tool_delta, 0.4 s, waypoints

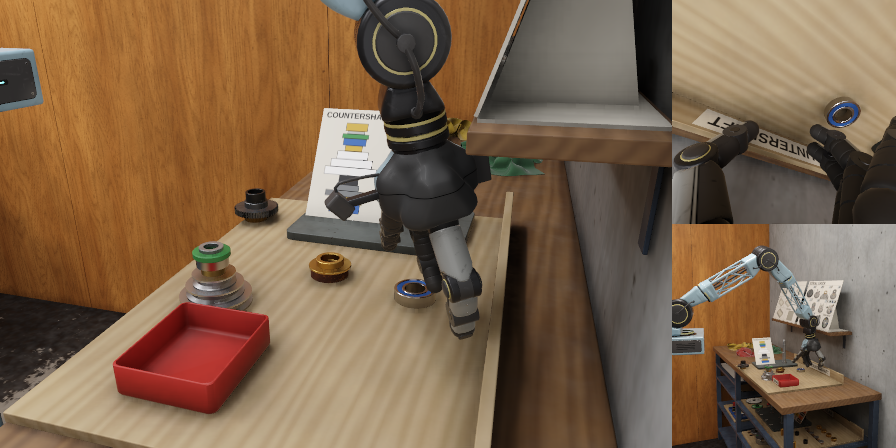R 115 308 564, 21 98 5, -15 -1 99, 69, tips 0 -46 175, 30 129 152, 0 46 178, -30 46 178. Camera 373, -1 37 93, 100 2 0

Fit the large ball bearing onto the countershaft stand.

R500503496500501500509t500492501i500449525m500500500r500500500
